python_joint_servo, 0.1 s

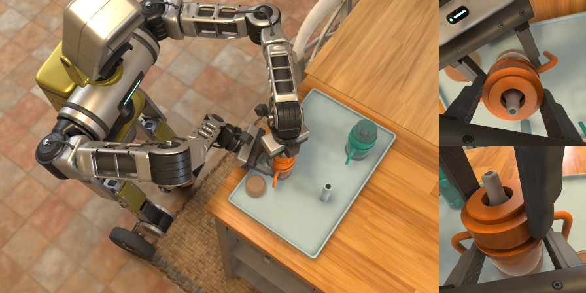R joints 111 -9 -130 105 -147 76 134, 497 67 58, 91 10 -40, 11 -99 0, 67. L joints 97 20 -88 78 -85 95 -156, 500 67 108, 0 0 -100, 57 82 0, 67. Torso joints 404. Base. Camera 658 -483 1334, -23 37 -90, 89 45 -5
right.servo_j([1.931, -0.163, -2.275, 1.836, -2.557, 1.334, 2.344])
right.gripper.move(0.067)
left.servo_j([1.687, 0.342, -1.539, 1.365, -1.477, 1.658, -2.718])
left.gripper.move(0.067)
torso.move(0.404)
base.move(0.000, 0.000, 0.000)

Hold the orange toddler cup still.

right.servo_j([1.932, -0.161, -2.273, 1.838, -2.557, 1.331, 2.342])
right.gripper.move(0.057)
left.servo_j([1.681, 0.342, -1.537, 1.366, -1.482, 1.658, -2.823])
left.gripper.move(0.057)
